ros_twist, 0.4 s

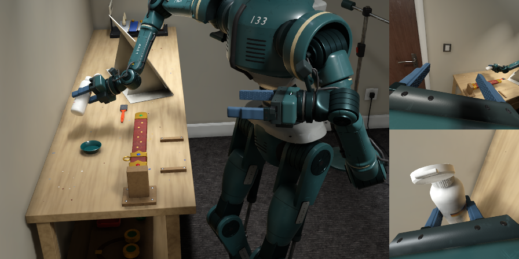R 430 -567 129, 76 -54 -36, -55 -26 -79, 48. L 366 309 436, 67 -74 -7, -74 -66 -13, 110. Base. Camera 942 1068 890, -46 -75 -48, -85 53 -2

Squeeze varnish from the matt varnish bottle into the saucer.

right_twist: {linear: {x: 0.047, y: 0.092, z: 0.021}, angular: {x: 0.57, y: -0.40, z: 0.09}}
right_gripper: {position: 0.046}
left_twist: {linear: {x: 0.000, y: 0.000, z: 0.000}, angular: {x: 0.00, y: 0.00, z: 0.00}}
left_gripper: {position: 0.110}
cmd_vel: {linear: {x: 0.000, y: 0.000}, angular: {z: 0.000}}
